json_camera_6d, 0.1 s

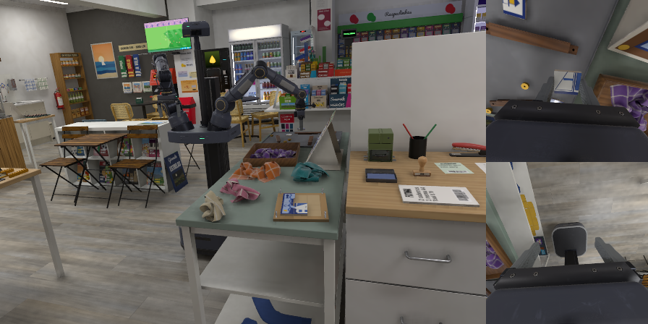R -430 -276 1988, 7 96 29, -95 -2 32, 110. L 389 -228 2257, 8 95 29, -11 29 -95, 49. Base. Camera 576, -8 -96 -28
{"right": {"position": [-0.430, -0.276, 1.988], "rotation": [-0.316, 0.295, -0.902, -0.946, -0.023, 0.324], "gripper": 0.110}, "left": {"position": [0.389, -0.228, 2.257], "rotation": [0.990, -0.044, -0.130, -0.112, 0.294, -0.949], "gripper": 0.049}, "base": [0.000, 0.000, 0.000]}

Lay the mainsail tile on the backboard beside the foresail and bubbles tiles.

{"right": {"position": [-0.430, -0.275, 1.988], "rotation": [-0.316, 0.295, -0.902, -0.946, -0.023, 0.324], "gripper": 0.110}, "left": {"position": [0.387, -0.226, 2.216], "rotation": [0.990, -0.041, -0.136, -0.118, 0.295, -0.948], "gripper": 0.043}, "base": [0.000, 0.000, 0.000]}
